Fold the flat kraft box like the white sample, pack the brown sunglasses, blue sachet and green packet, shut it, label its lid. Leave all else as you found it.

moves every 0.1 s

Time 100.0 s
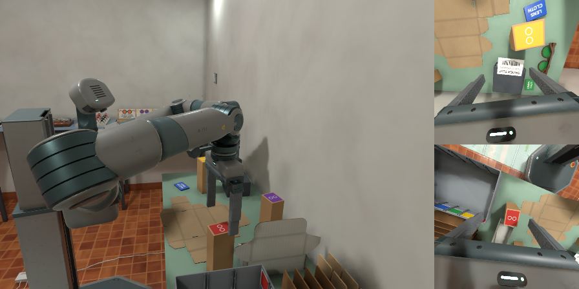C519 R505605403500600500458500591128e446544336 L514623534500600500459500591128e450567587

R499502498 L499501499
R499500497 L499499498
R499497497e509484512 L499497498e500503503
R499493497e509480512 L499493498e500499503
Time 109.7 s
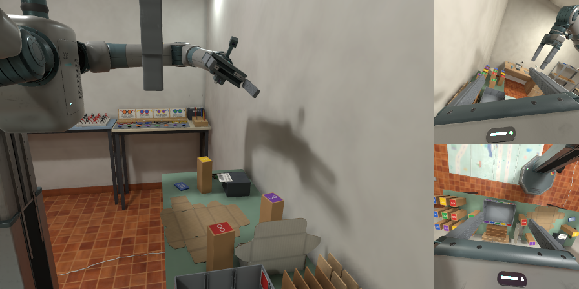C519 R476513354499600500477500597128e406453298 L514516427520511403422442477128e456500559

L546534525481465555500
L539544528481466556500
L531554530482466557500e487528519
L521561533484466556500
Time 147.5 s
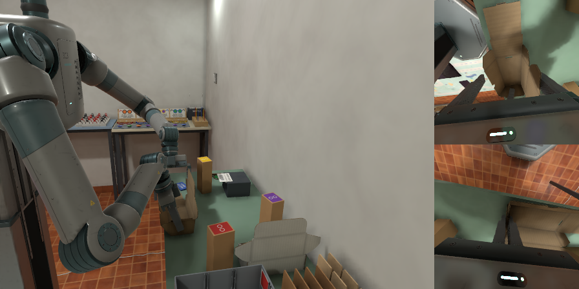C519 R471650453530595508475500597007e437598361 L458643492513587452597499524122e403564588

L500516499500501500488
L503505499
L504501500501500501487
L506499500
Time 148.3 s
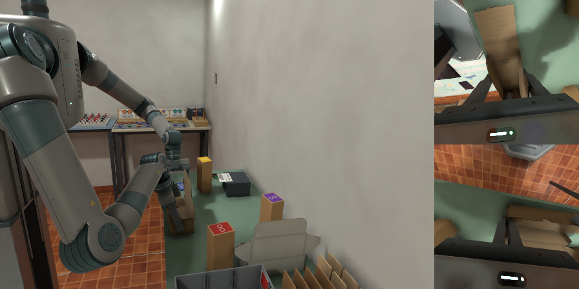C519 R471650453530595508475500597007e437598361 L461646492512587452597500524083e404565587

R500511499
R499516499
R499520499
R499522498
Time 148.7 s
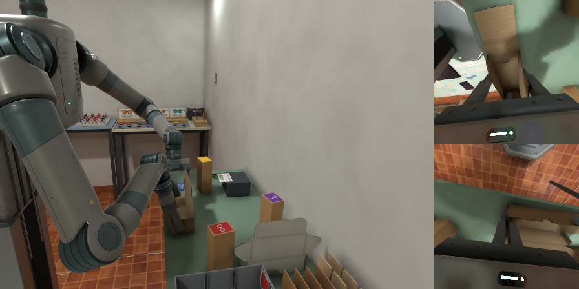C519 R471650453530595508475500597007e437598361 L462646493512587452597500524083e405565586

R499523498
R499524498500501501500
hold
hold
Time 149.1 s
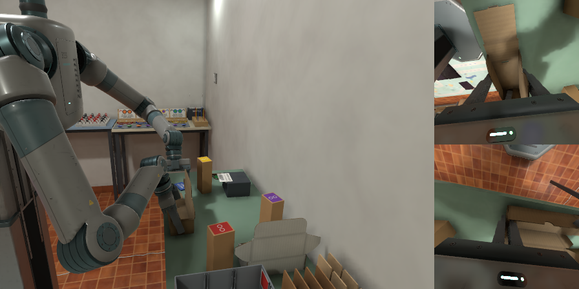C519 R471652454531595508475500597008e437598360 L462647493512587452597500524083e405565586

R498515498
hold
hold
R499508499500500501500 L499501499500499500522
R500503501500499501500 L498503502500498500526
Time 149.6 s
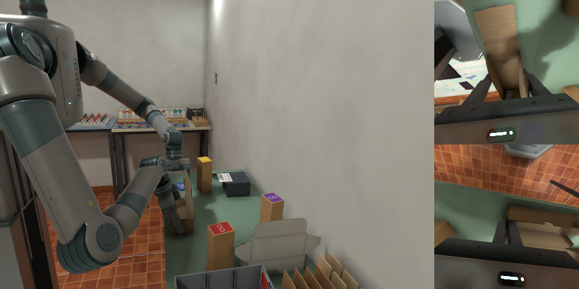C519 R471653454531595508475500597007e437598361 L462646492512587452597500524101e405565586

R500502501 L495507512
R500502501500499501500 L492511523
L489513531
L488513532
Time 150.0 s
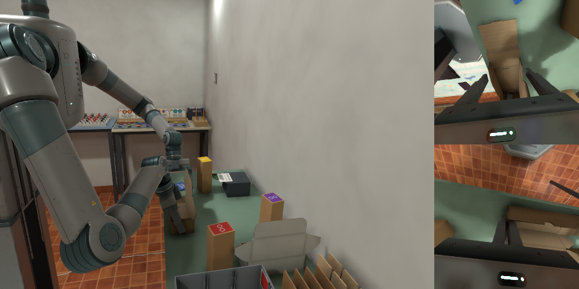C519 R472653454530595508474500597007e437598361 L460649499513587452597500526109e401563590

L489511527
L492509520500500500487
L496506507
L499504497500500500486
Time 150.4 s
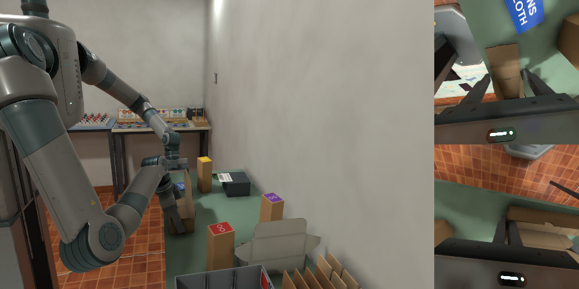C519 R471653454530595508474500597007e437598361 L458652508513587452597500526096e396561593

L500502492
L500502492500500500484
R499502498 L500501493
L500501493500501500490
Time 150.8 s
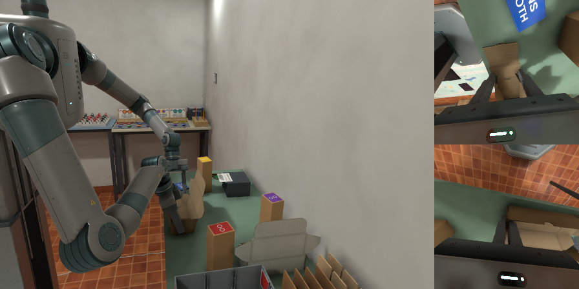C519 R471653454530595508474500596007e437598361 L458653506513587452597500526067e396562592

L500501491500501500490
L501501489500500500490
L501501487500500500490
L501500486500500500483
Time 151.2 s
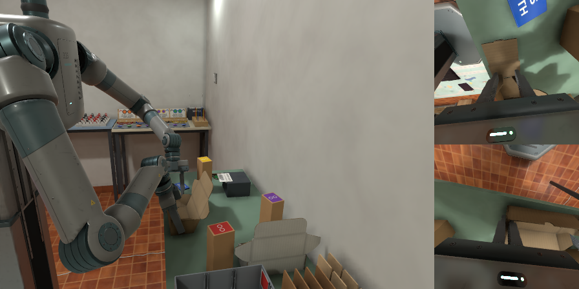C519 R471653454530595508474500597007e437598361 L459653504513587452597499526047e397563591

L501501486
L501501487500500500494
L501501488
L501500488500500500504
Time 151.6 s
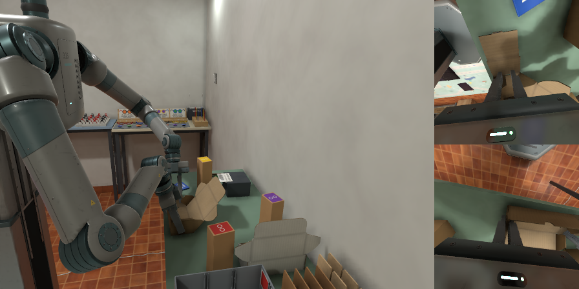C519 R471653454530595508474500597007e437598361 L460653500513587452597499526025e399565589

L502500487
L502500487500501500510
L502500487
L501501489500500500510
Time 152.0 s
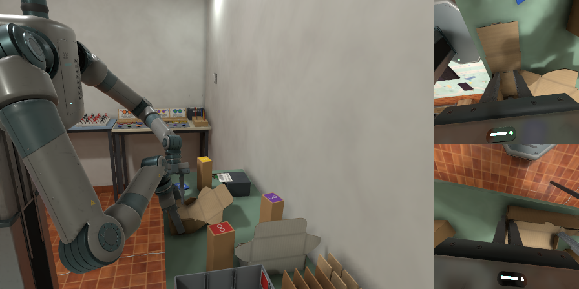C519 R471653454530595508474500597007e437598361 L461653497513587452597500525038e401566587

L501501490
L500501492
hold
L499500497500500500490
